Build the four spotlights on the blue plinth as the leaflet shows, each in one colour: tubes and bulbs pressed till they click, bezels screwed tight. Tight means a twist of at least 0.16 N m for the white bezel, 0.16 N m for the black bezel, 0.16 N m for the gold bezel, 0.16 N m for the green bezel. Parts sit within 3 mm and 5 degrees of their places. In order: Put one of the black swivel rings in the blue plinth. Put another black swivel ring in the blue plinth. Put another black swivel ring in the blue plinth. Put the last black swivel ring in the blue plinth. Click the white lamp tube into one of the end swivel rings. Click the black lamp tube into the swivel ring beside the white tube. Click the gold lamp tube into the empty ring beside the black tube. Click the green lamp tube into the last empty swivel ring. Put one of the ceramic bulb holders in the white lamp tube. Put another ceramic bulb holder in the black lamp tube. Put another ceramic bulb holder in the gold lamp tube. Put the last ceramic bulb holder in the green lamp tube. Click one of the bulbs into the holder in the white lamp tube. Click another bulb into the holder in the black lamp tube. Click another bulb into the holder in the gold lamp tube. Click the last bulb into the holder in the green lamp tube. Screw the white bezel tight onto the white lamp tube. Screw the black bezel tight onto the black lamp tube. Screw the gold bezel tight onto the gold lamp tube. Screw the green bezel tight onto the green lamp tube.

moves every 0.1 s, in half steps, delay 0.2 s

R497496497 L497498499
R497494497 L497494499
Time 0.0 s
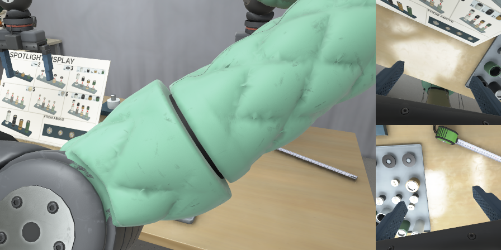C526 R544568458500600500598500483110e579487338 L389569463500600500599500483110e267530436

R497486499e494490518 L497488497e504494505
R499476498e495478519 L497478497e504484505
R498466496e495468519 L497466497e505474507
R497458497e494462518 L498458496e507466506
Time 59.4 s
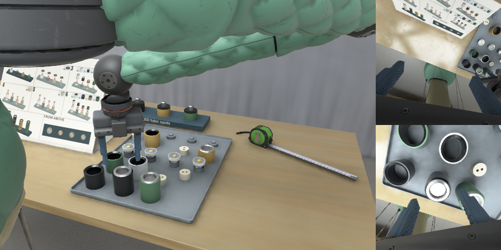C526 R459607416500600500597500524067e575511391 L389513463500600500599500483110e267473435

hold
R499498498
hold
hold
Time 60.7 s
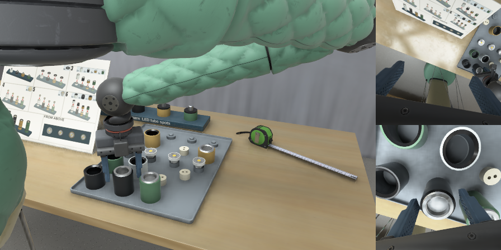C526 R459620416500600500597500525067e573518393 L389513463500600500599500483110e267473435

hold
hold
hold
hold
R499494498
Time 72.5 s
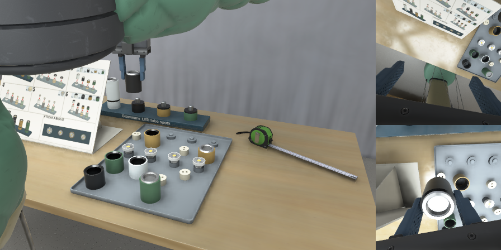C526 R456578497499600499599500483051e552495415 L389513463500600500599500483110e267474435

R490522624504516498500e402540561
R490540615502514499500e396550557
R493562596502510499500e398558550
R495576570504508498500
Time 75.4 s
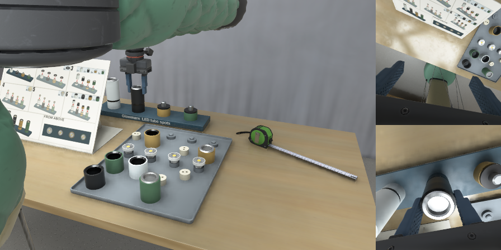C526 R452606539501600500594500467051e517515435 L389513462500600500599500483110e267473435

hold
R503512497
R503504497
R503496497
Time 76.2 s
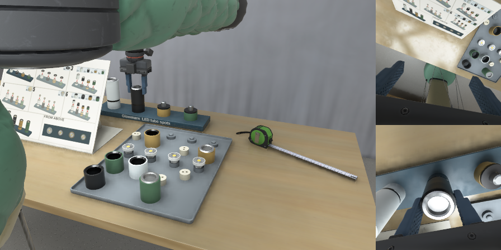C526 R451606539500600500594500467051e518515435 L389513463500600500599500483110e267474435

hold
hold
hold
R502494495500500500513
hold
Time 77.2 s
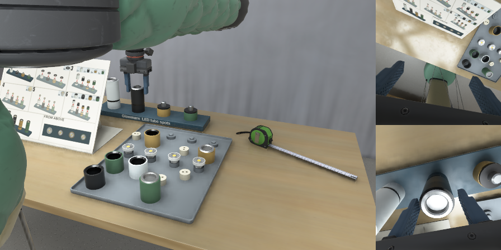C526 R452606539500600500594500467064e518515435 L389513462500600500598500483110e267473435

R502468499
R506450493
R516438480
R530442459e532474488
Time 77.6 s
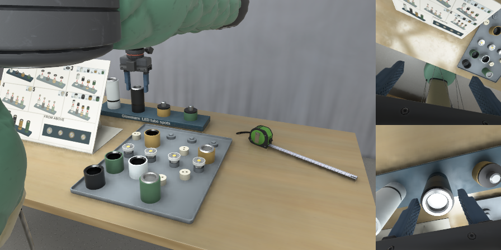C526 R452603539500600500594500467064e519514435 L389513463500600500599500483110e267473435

R554460429e567476469
R572482404498500501503e592492450
R583504393e597504441
R582516391e593510437
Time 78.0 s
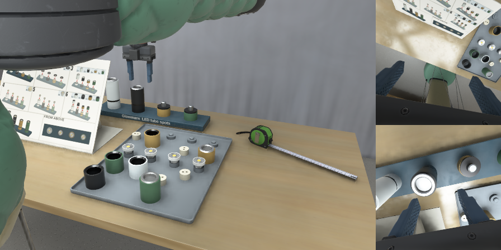C526 R458592531501600501594500467064e531506429 L389513463500600500598500483110e267473435

R580522392e585512435
R578524393e581510431
R579522390e581508424
R579522390e576506422
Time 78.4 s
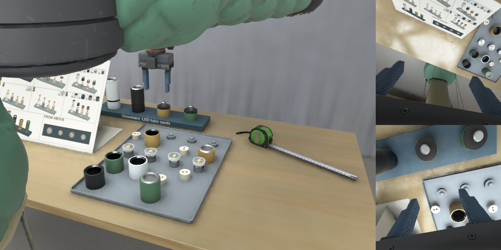C526 R475594508500600501594500467067e555505413 L389513463500600500599500483110e267474435

R583526389
R581520394
R578522393e564512410
R575526396e557508410
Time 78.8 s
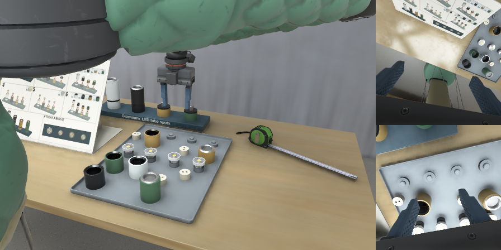C526 R493600484500600501594500467067e574505393 L389513463500600500599500483110e267474435

R571530402e547512417
R556536422e533516436
R535536450500502500500e515516468
R516530476
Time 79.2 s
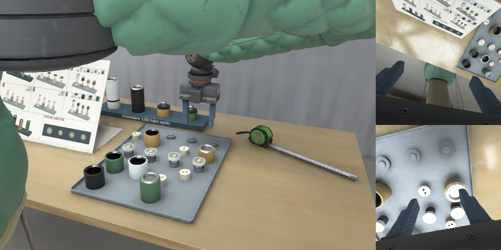C526 R510606461500600500594500467067e588507371 L389513462500600500599500483110e267474435

R502516490
hold
hold
hold
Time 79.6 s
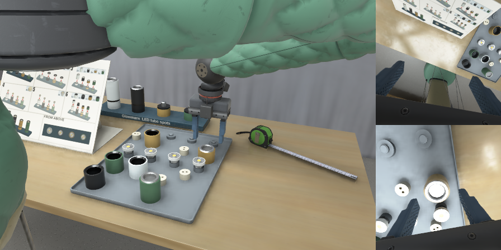C526 R515613454500600500594500466067e591509365 L389513463500600500599500483110e267474435

hold
hold
R496496500
R494494501
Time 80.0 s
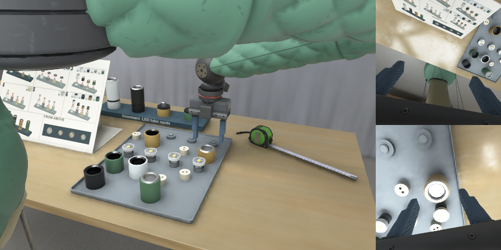C526 R515612454500600500594500466067e591509365 L389513463500600500598500483110e267474435

hold
R496496500
hold
hold
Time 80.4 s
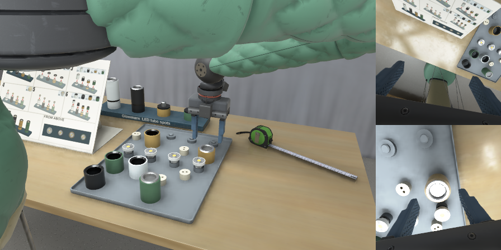C526 R515612455500600500594500466067e591509365 L389513463500600500599500483110e267474435

R498514496
R499532498
R499544498
R497550499
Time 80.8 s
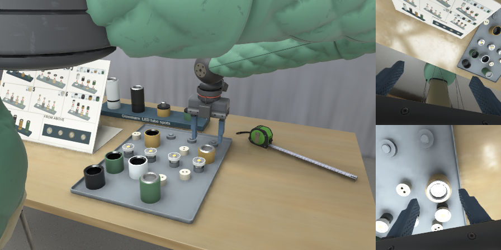C526 R514613455500600500594500466067e591509365 L389513463500600500599500483110e267474435

R497538499e487514525
R499524498500500500473e488510523
hold
R498500496
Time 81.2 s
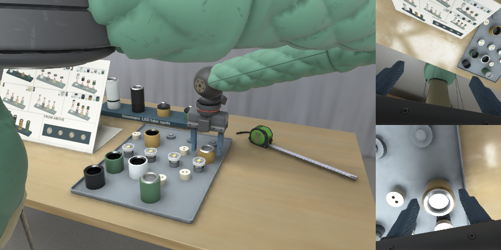C526 R514624455500600500594500466067e589513368 L389513463500600500599500483110e267474435

R498496496
hold
hold
hold
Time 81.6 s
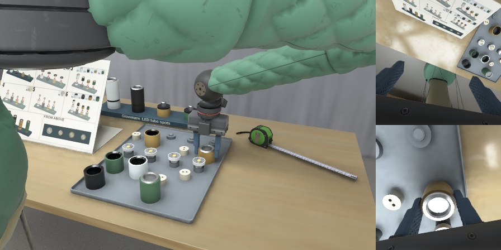C526 R514625455500600500594500466051e589514368 L389513463500600500599500483110e267474435

R497494499
R497490499
R495474504
R490458513
R478440540
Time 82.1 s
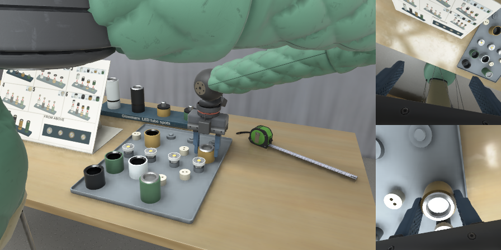C526 R514624455500600500594500466051e589514368 L389513463500600500599500483110e267474435

R465426567e468476563
R453430589e454478585
R445440606e440484599
R442454614
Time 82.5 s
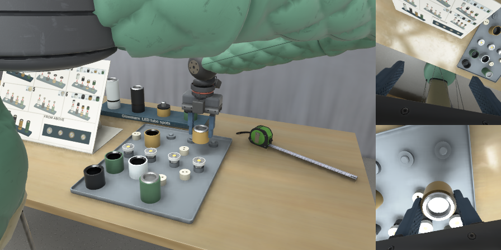C526 R509611466500600500594500466051e586509374 L389513462500600500599500483110e267474435

R442464614
R438468615e414506604
R440470615e410504599
R441470617e403506598
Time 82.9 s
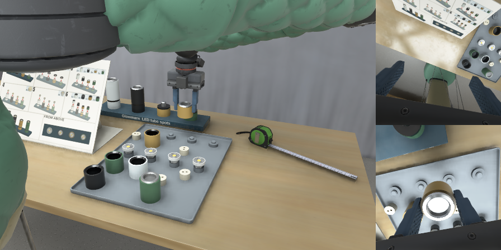C526 R497602492500600499594500466051e573507394 L389513463500600500598500483110e267474435

R442478614e398514592
R447490610e395522584
R452510597e392528579
R468530562e417538555
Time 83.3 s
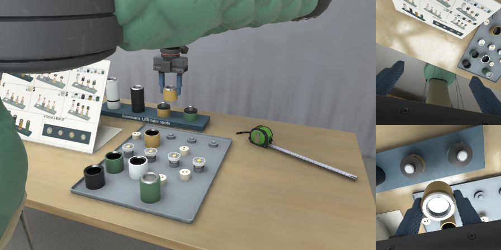C526 R483597518499600499594500466051e555507413 L389513463500600500598500483110e267474435

R486530532
R501520508
hold
R505498496
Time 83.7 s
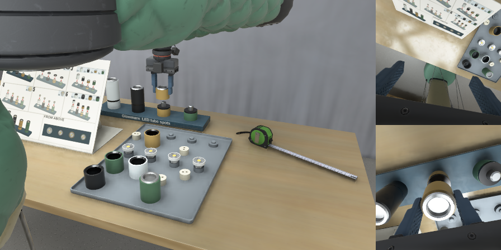C526 R477603530500600500594500466051e540511424 L388513463500600500598500483110e267474435

hold
hold
hold
R503500497
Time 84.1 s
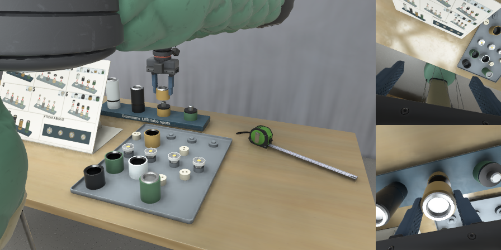C526 R477603530500600500594500466051e539512424 L389513463500600500599500483110e267474435

R505500496
hold
hold
hold
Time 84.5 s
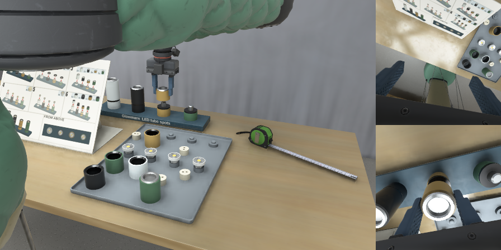C526 R477604530500600500594500466051e539512424 L388513463500600500599500483110e267474435

hold
R502504499
R502512499
R502518499
R501520497
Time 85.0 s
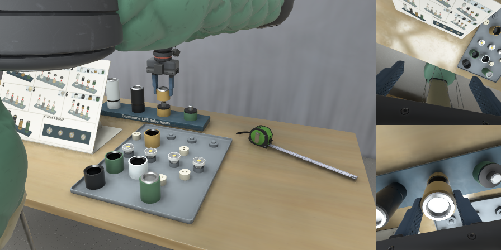C526 R478604530500600500594500466051e539512424 L389513463500600500599500483110e267474435

R501518497
R501516497
R501516497
R501516497
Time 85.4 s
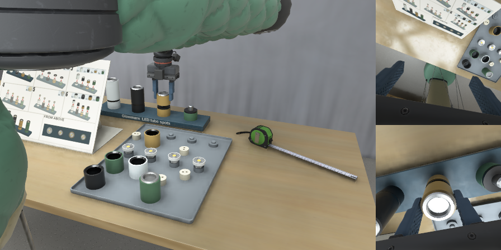C526 R478609531500600500594500466051e538515424 L389513463500600500599500483110e267474435

R501518497
R501522497
R501522497500498500500
hold
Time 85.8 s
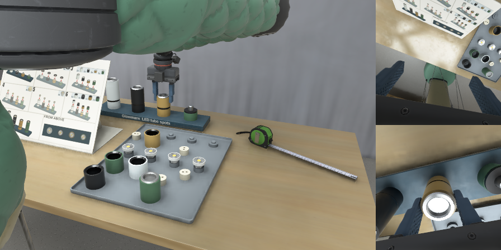C526 R478611531500600500594500466051e538517425 L388513462500600500599500483110e267474435

R501512497e483510507
R501502497
R501496497
R501490497
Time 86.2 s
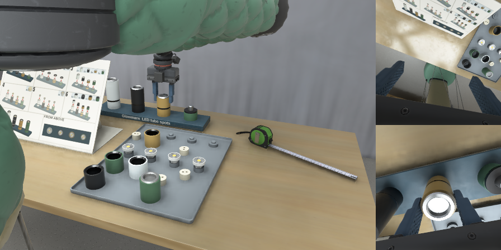C526 R478611531500600500594500466051e537517425 L389513463500600500599500483110e267474435

hold
R501488497
hold
hold
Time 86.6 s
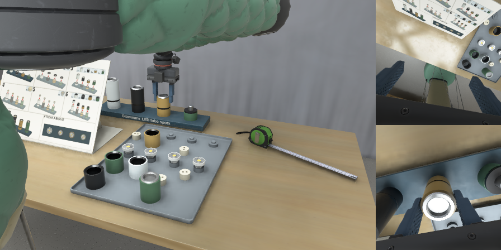C526 R478611531500600500594500466051e538516425 L389513463500600500599500483110e267474435

R500494496500500500500
hold
hold
hold
R500496496
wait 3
R500496496500500500513
hold
hold
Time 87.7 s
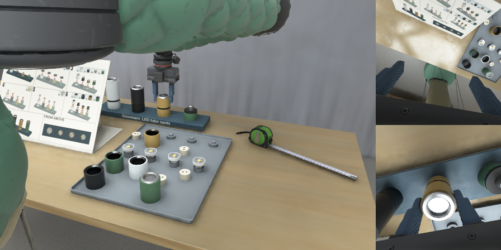C526 R478611531500600500594500466051e538516424 L389513463500600500599500483110e266474435

hold
hold
R504496498
R504492498
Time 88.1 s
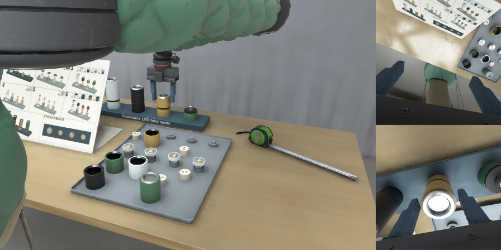C526 R477611530500600500594500466064e538516424 L388513463500600500599500483110e266474435

R502478499
R501462497
R500442480
R502428454e525466487
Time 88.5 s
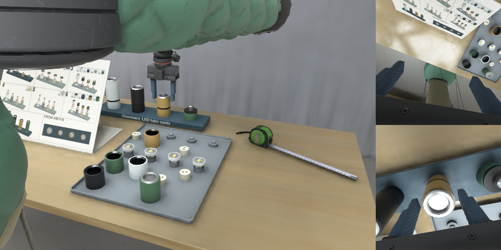C526 R478608531500600500594500466064e538515424 L389513463500600500599500483110e267474435

R503428420e547464471
R502448393500498500503e558476458
R501470376e562484452
R501488365498500501500e560494448
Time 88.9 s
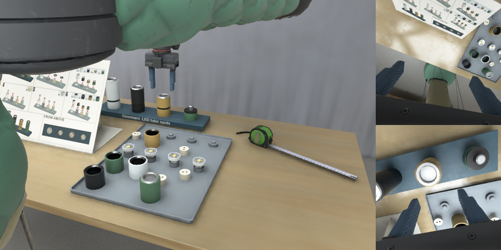C526 R477595518500600501594500467064e548507419 L389513463500600500598500483110e267474435

R499504366e556508448
R499500370e551498450
R499508366e548502449
R500508363e545508448
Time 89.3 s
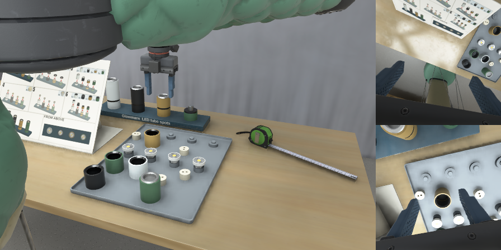C526 R477592490500600501594500467067e563503405 L389513463500600500599500483110e267474435

R499506366e542506450
R499508366e541510448
R499508366e535512450
R500508367e536512448
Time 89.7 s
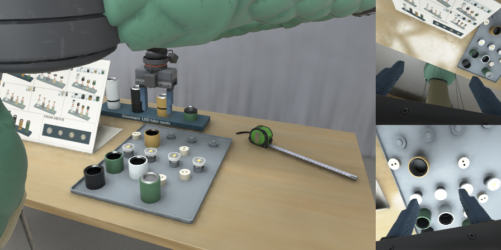C526 R477594460500600501594500467067e575502392 L389513463500600500599500483110e267474435

R499508366e534516446
R497512366e529518451
R498522377e523520457
R499538390e517530464
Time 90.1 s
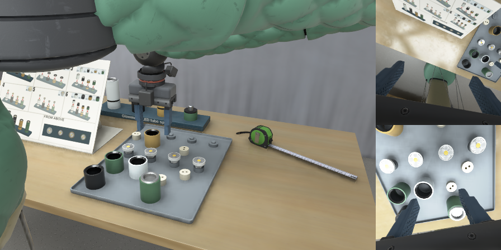C526 R477596431500600501594500467067e584504378 L389513463500600500599500483110e267474435

R498546414e511534476
R497542453e500526496
R498528481
hold
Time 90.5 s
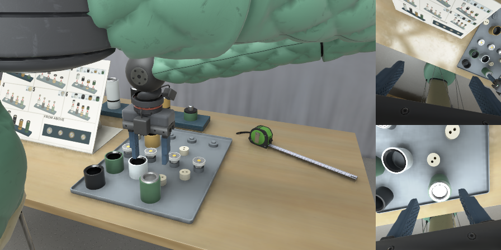C526 R477605410500600500594500467067e589510369 L389513462500600500599500483110e267474435

R498500496
hold
hold
R499498498
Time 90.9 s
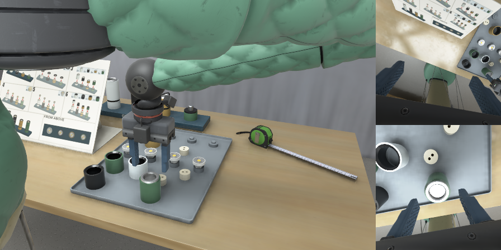C526 R477607409500600500594500467067e589511369 L389513463500600500599500483110e267474435

hold
R497498499
hold
R497498499
hold
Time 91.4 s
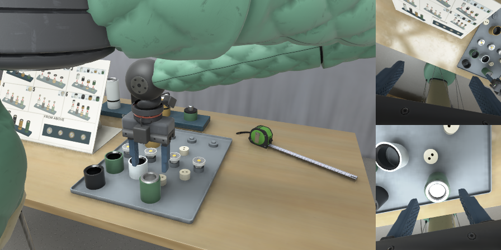C526 R477607409500600500594500467067e589512369 L389513463500600500599500483110e267474435

hold
R499514498
R499532498
R499544498
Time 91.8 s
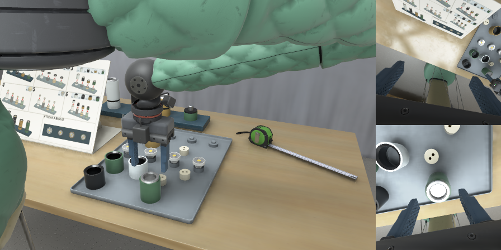C526 R477608409500600500594500467067e589512369 L389513463500600500599500483110e267474435

R499550498
R499538498e491516515
R499524498500500500473
R497508499
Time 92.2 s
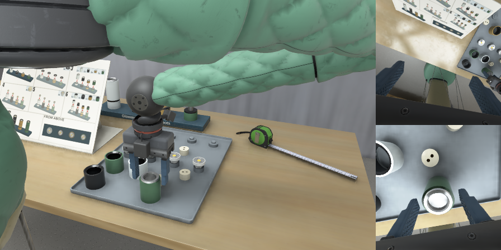C526 R477618409500600500594500467067e587517371 L389513463500600500599500483110e267474435

hold
R498498496
hold
hold
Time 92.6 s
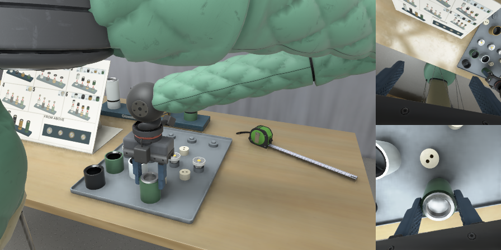C526 R476620409500600500594500467051e587518372 L389513463500600500599500483110e267474435

hold
R499496498
R500490500
R500476504
R502460514
R510444544
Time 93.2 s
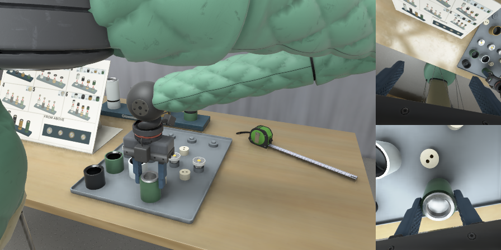C526 R477619410500600500594500467051e587518372 L389513463500600500599500483110e267474435

R520432576e498458512
R525438600e491456524
R526450617e486466532
R527466625e479476542
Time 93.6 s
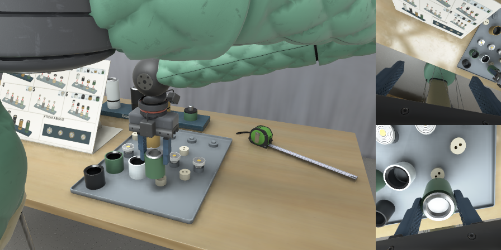C526 R480607422500600500594500467051e588511372 L389513463500600500599500483110e267474435

R530478626e476484545
R531482624e469492550
R529482625e466496554
R529482625e464500554
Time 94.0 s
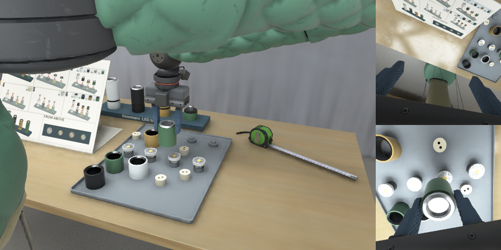C526 R486601450500600499594500467051e584505379 L389513463500600500599500483110e267474435

R531482628e460498559
R529480625e456498560
R531480628e449506565 Le508506508
R530482622e444510567
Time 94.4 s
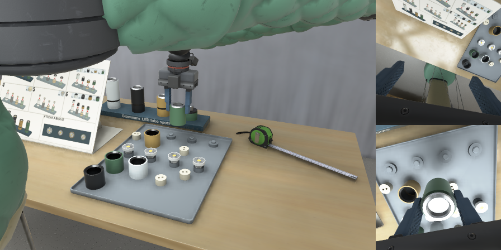C526 R493598479500600499594500467051e577503389 L389513463500600500599500483110e267474435

R530484626e437510571
R528492616e434520569
R525500605e432522566
R518516573
